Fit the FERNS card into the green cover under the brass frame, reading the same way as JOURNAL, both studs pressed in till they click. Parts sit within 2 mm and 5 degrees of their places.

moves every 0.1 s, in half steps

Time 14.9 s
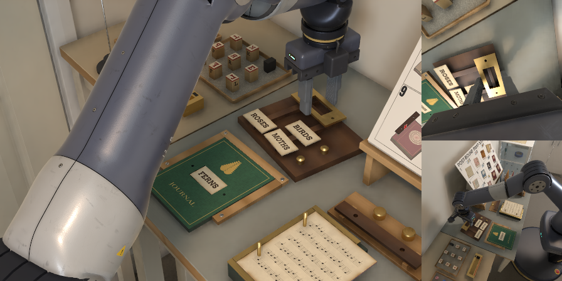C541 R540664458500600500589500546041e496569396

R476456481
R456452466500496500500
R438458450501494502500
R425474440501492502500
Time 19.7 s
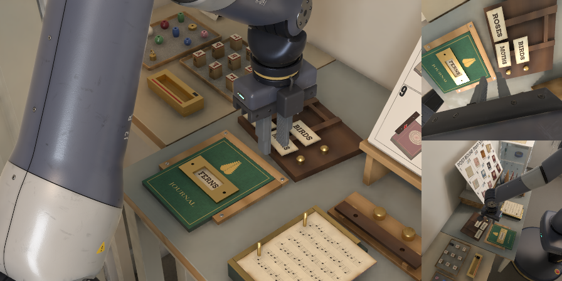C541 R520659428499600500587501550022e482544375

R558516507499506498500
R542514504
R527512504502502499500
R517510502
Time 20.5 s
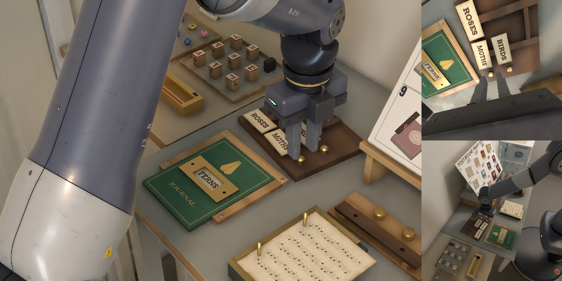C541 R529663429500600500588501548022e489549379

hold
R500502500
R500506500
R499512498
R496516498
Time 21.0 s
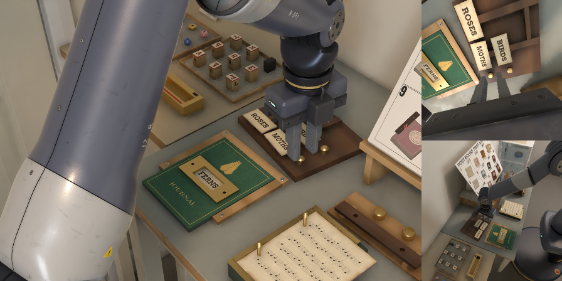C541 R529664429500600500588500548022e490550380

R497514500
R499510498
R500506497
R500504497
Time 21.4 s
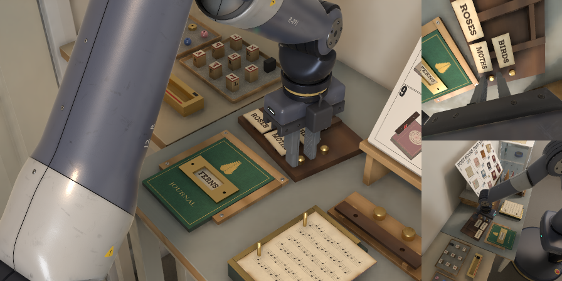C541 R529667429500600500588500548022e491551381

hold
R499500498
R499500498500500500478
hold
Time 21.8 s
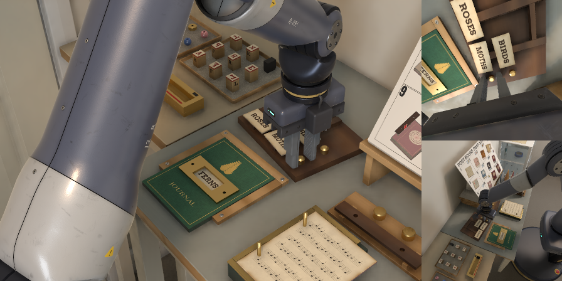C541 R529668429500600500588500548021e491551381

hold
hold
hold
hold
R500490497
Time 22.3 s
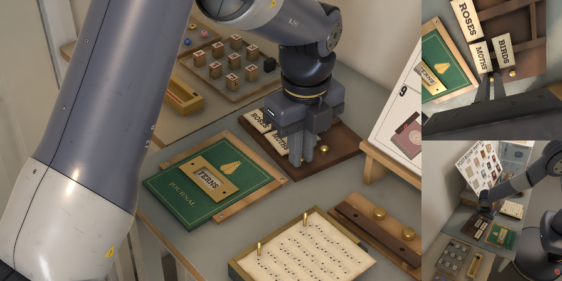C541 R529668429500600500588501548011e491552381

R500482497
R499476498
R494472499
R479460499
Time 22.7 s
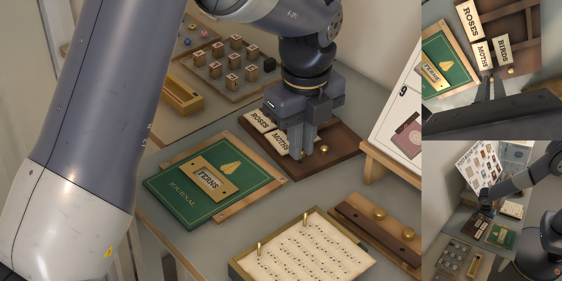C541 R529663429500600500588500548011e489549379

R459452500500496500500
R430460501500492500500
R408476501500490500500
R395496502500490500500
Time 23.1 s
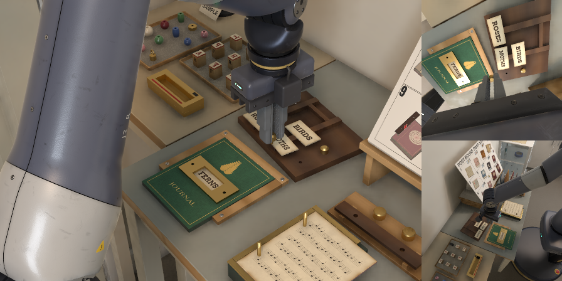C541 R515655430500600500586500552011e480543375

R395512502498490501500
R410522502500492503500
R425526500501494502500
R440524500501494502500
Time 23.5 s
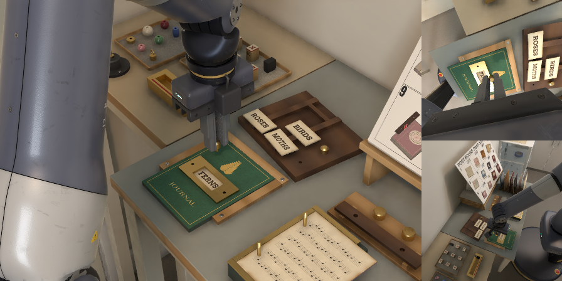C541 R495660431500600499582500557011e472541376

R456518500
R473514499
R483512498
R490508498
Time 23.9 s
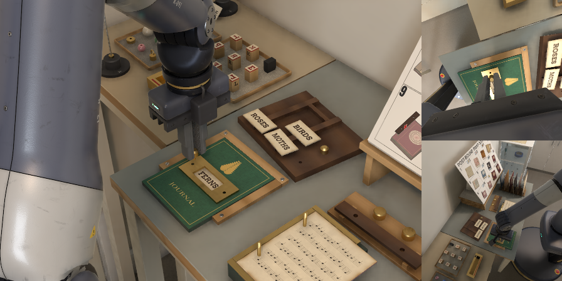C541 R488663431500600499581501558011e469542378

R496506498
R499502498
hold
hold
R502500499
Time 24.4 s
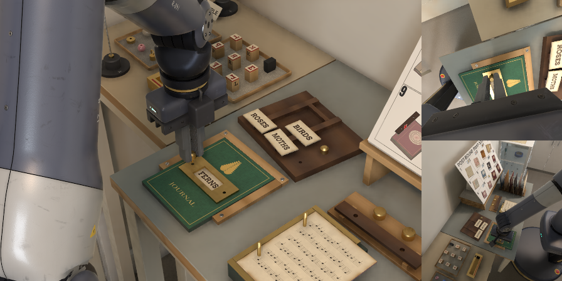C541 R488664431499600499581501558011e469542379

R502502499
R500504500
R499506498
R500506497
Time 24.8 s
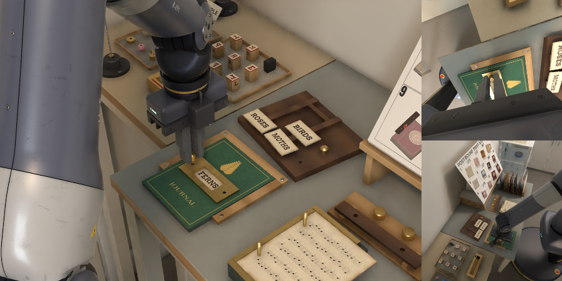C541 R488665431499600499581501558011e469543380

R500506497
R502508499
R502508499
R500506497
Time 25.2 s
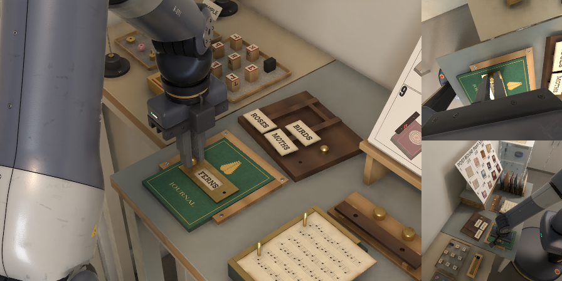C541 R488667431499600499581501558011e470543381

hold
hold
hold
R502500499500498500510
